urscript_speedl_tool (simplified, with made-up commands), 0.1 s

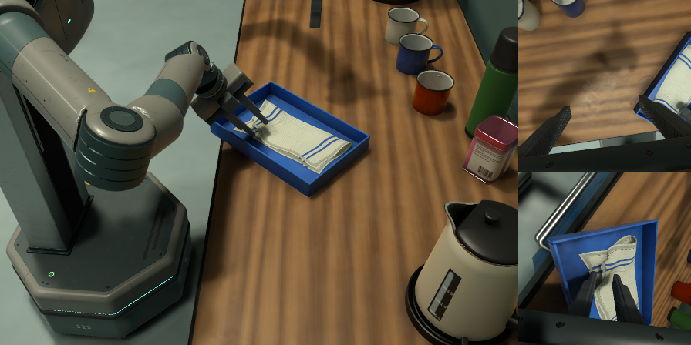R -11 790 952, 51 82 27, 73 -57 38, 30. L 133 628 1198, 0 100 0, -8 0 -100, 128. Camera 1624, 0 70 71, 100 0 0

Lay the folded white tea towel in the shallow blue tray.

right: speedl(in_tool([-0.005, 0.023, 0.028, 0.00, 0.00, 0.00]), a=5)
right: rq_move(195)
left: speedl(in_tool([0.000, 0.000, 0.000, 0.00, 0.00, 0.00]), a=5)
left: rq_move(0)
